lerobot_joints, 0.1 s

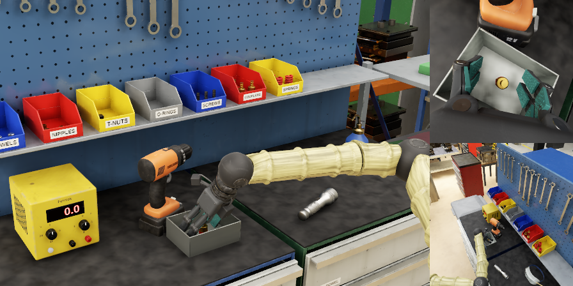R joints 145 81 40 114 72 77 63, 689 -584 43, 44 -26 -86, -51 -86 0, 80. Torso joints 612. Camera 383 798 877, 18 -90 -39, -98 -20 2
{"j1.pos": 145.3, "j2.pos": 80.7, "j3.pos": 40.0, "j4.pos": 114.1, "j5.pos": 72.1, "j6.pos": 76.8, "j7.pos": 63.4, "grip.pos": 71, "t1.pos": 612.1}

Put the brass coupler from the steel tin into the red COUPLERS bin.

{"j1.pos": 145.2, "j2.pos": 80.5, "j3.pos": 40.0, "j4.pos": 114.1, "j5.pos": 72.1, "j6.pos": 76.9, "j7.pos": 64.0, "grip.pos": 36, "t1.pos": 612.1}
